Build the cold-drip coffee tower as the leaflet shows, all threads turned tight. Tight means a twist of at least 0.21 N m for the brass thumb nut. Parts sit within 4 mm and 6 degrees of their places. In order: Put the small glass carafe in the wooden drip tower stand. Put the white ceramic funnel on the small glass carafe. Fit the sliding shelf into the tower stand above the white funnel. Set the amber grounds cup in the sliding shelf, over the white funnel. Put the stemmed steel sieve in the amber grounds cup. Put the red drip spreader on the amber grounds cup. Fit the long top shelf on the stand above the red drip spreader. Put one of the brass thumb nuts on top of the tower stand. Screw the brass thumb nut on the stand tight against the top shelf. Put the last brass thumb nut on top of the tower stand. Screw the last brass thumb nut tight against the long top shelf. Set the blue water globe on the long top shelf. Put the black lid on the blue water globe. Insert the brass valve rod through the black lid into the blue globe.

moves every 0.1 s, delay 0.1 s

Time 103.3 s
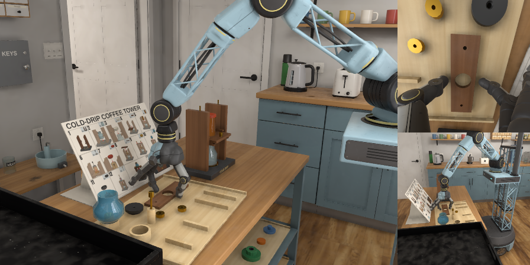C516 R475636528500600501409500542068t500453675i530625657m500545678r470625657e549479511

R500500500
hold
Rt500503500m500497500
Rt500505500m500495500
hold
Rt500505500m500495500
Rt500505500m500495500
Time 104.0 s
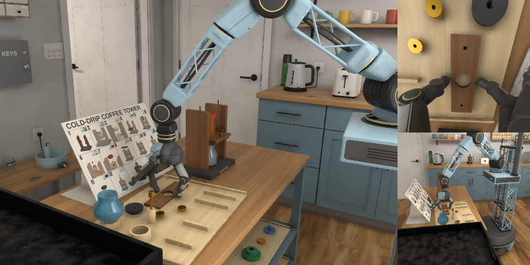C516 R475636528500600501409500542062t500457676i530625657m500542678r470625657e549479511

Rt500505500m500495500
Rt500505500m500495500
Rt500499500m500499500
Rt500507499i500498502m500488498r500498502
Rt500517496i500493506m500473492r500495505
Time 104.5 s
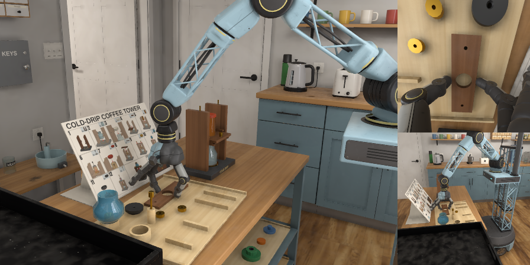C516 R475636528500600501409500542054t500460676i530625657m500538678r470625657e549479511

Rt500527492m500460485r500493506
Ri500492506m500462486r500492506
Ri500492506m500465488r500492506
R501503500t500518495i500492506m500475492r500492506
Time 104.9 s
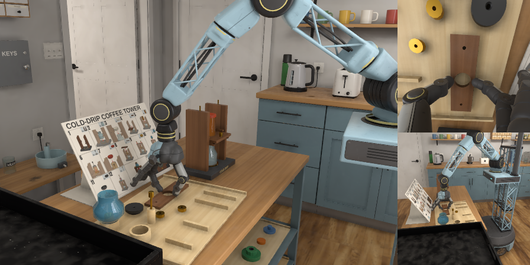C516 R475634528500600500409500542034t500468674i530617663m500526675r470617663e550479511

R501503500i500492505m500477492r500492505
R501501500t500516495i500492505m500476491r500492505
Rt500517495i500492505m500475490r500492505
R500500500i500492505m500473490r500492505
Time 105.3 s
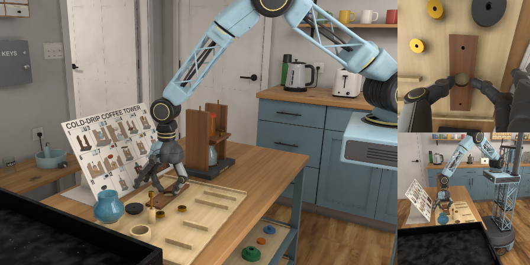C516 R475634528501600500409500542034t500469674i530607670m500526676r470607670e550479511

Rt500518494i500492504m500472489r500492505
hold
Rt500520494i500496502m500471488r500496502
Ri500496502
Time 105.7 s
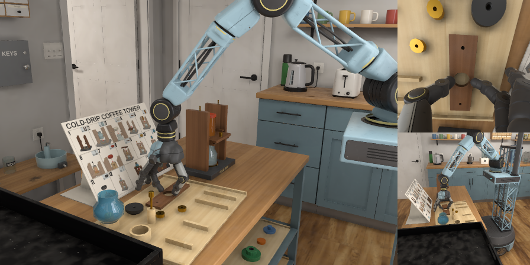C516 R475634528501600501409500542034t500469674i530598675m500526676r470599675e550478511

hold
Rr500498500
hold
R500496500r500498501
R500487500
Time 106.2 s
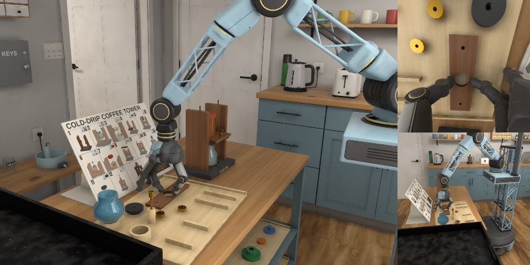C516 R475634528501600500409501542034t500469674i530595676m500526676r470596676e550478511

R501475502
R503464505
R506456509
R508451514
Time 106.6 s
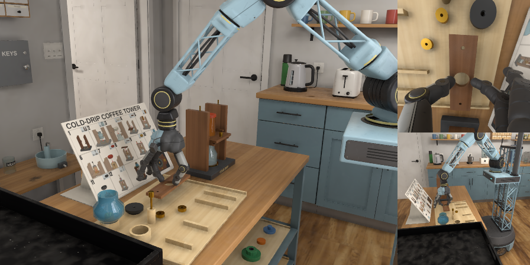C516 R476623530500600501409500542034t500469675i530595676m500526676r470595676e554472512

R510450519
R511450521
R511449521500501500500
R511449519
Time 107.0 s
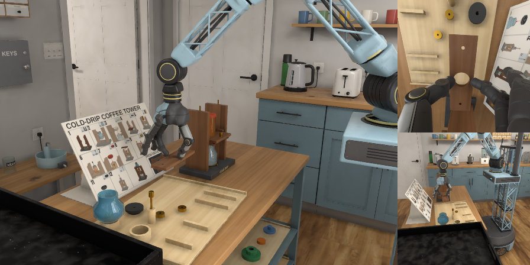C516 R480602537500600500410500543034t500469675i530595676m500526676r470595676e565459515

R511449519
R510450520500501499500e525479505
R510449521e524481505
R511449520e525481506
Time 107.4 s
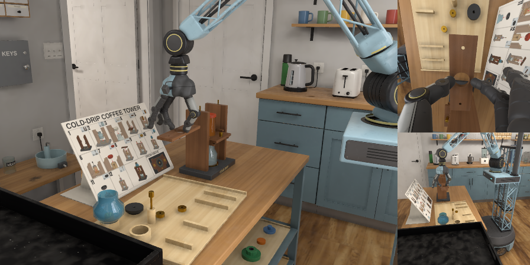C516 R484580546500600500410500544034t500469675i530595676m500526676r470595676e576448519

R512451523e524482508
R515456528500501499500
R518466534
R522480541500501500500
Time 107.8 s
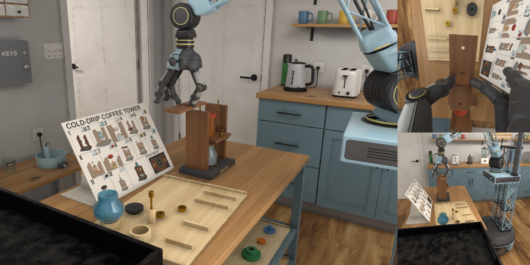C516 R490560557500600500411500545034t500469675i530595676m500526676r470595676e587440523

R525492546500502500500
R527498549
R526498549500502500500
R527498549
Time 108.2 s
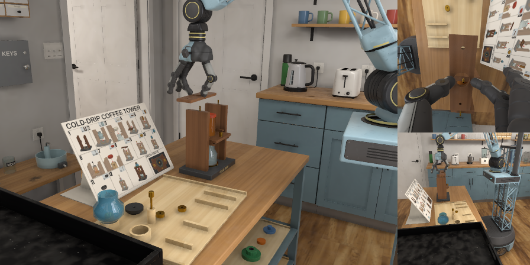C516 R499557576500600500411500547034t500469675i530595676m500526676r470595676e593437530

R526500547500502500500
R523505542
R517512532e496504509
R509518516
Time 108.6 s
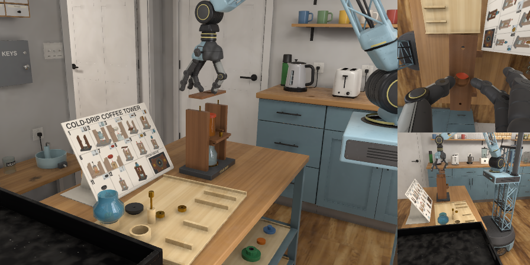C516 R509558596499600500413500549034t500469675i530595676m500526676r470595676e595436538

R502518504
R500510500
hold
hold
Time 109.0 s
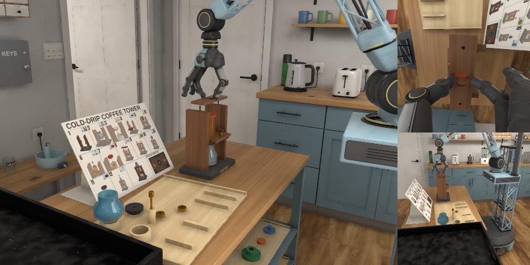C516 R510564598500600500413500549034t500469675i530595676m500526676r470595676e592438539

hold
hold
R499502500500501500500
R499505500
R499506500
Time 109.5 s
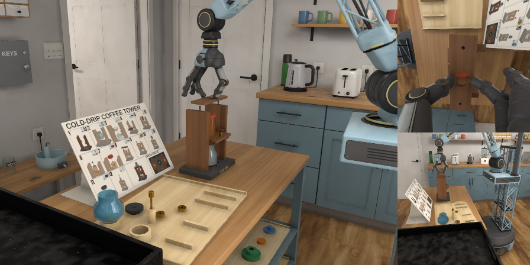C516 R510564598500600500413500549034t500469675i530595676m500526676r470595676e592438539

R500506500
R500505500
R500506500
R500506500
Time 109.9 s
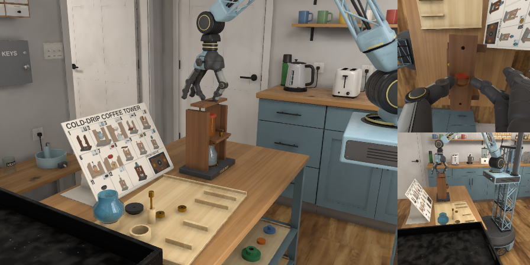C516 R510567598500600500413500549034t500469675i530595676m500526676r470595676e591439539

R501506500
R501505500
R500505500
R500505500
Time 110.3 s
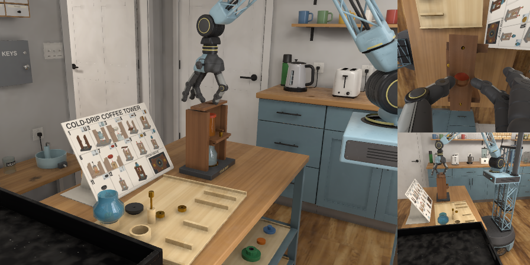C516 R510569598500600500413500549034t500469675i530595676m500526676r470595676e590439539

R500505500
R500505500
R500500500
hold
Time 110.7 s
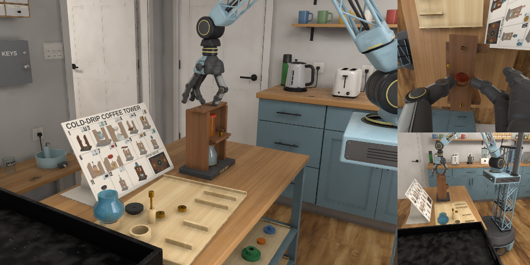C516 R510571598500600500413500549034t500469675i530595676m500526676r470595676e589440540

hold
hold
hold
hold
R500499500t500519493
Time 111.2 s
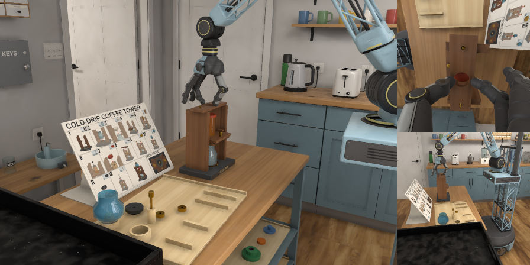C516 R510571598500600500413500549033t500469675i530595676m500526676r470595676e589440540

Rt500511496i500507496m500481493r500507496
R500498500t500496500i500517491m500502499r500520488
Rt500486501i500522486m500516501r500521487
R500498500t500484502i500520487m500520502r500516490
R500498500t500486501i500515489m500517502r500513490
